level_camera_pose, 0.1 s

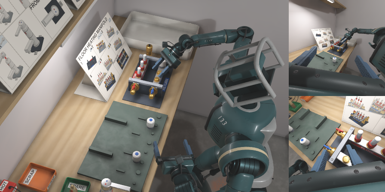R 122 1274 1338, -64 70 -33, -46 0 89, 54. L 147 1129 786, -19 7 98, 98 12 18, 110. Base. Camera 2241, 3 74 67, 100 -4 0
R531819585436570467454500589054 L537782447481507598598512518110 B500500500

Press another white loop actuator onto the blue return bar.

R528821572439569462448501585054
